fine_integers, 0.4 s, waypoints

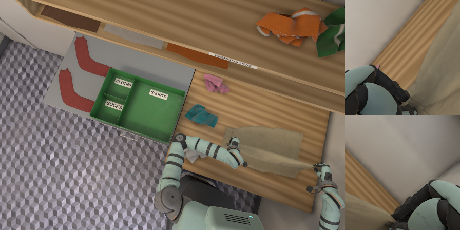R 507 -436 988, 34 1 -94, 94 1 34, 0, tips 12 28 105, 18 39 105, 4 42 106. L 471 -15 887, 0 0 -100, -100 -1 0, 1, tips 14 -30 105, 18 -44 106, 2 -43 104. Base. Camera 273 281 2073, 19 8 -98, 37 -93 0
50671,-43590,98782,20235,20469,3589,32,1173,2788,10465,1834,3928,10457,353,4231,10624,47124,-1462,88677,22362,-22064,-36,117,1354,-2966,10512,1805,-4378,10601,176,-4307,10447,0,0,0

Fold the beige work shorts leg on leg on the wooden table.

52347,-43512,97677,20542,21050,2850,0,1702,6056,8859,1415,1952,9311,463,3011,9940,47566,-1399,88232,22246,-21760,-483,0,1722,-6353,8760,1511,-2026,9344,372,-3483,9962,-18,-9,-1
